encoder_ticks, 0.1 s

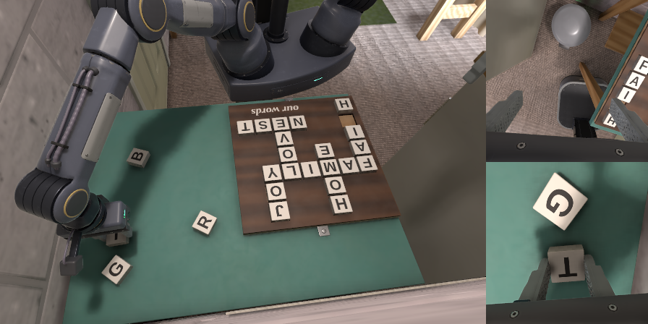R joints 42 44 -3 52 -13 70 -28, 460 -627 25, 0 0 -100, -21 -98 0, 41. L joints -17 25 -7 73 -17 87 13, 501 199 244, 0 0 -100, 0 -100 0, 110. Torso joints 481. Base. Camera 697 -434 615, -44 20 -88, 38 92 1
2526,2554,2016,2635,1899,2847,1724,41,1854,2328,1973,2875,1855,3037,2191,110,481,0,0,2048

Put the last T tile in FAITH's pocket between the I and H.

2512,2518,2019,2651,1893,2871,1707,33,1854,2327,1973,2876,1855,3037,2190,110,482,0,0,2048
